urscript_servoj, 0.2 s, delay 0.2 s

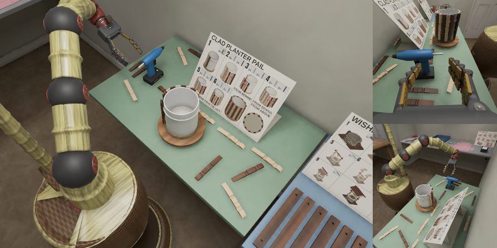R joints -51 58 -6 69 -38 106 -37, 532 363 149, 7 -87 -50, -100 -8 1, 80. Torso joints 123. Base. Camera 23 -472 1001, 40 38 -83, 69 -72 0
servoj([-0.8942, 1.0160, -0.0980, 1.2087, -0.6641, 1.8447, -0.6525])
rq_move(101)
set_torso([0.123])
set_base([0.000, 0.000, 0.0000])

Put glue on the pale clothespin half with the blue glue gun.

servoj([-0.8637, 1.1521, -0.1272, 1.0141, -0.7160, 1.8875, -0.7325])
set_base([0.000, 0.000, 0.0002])
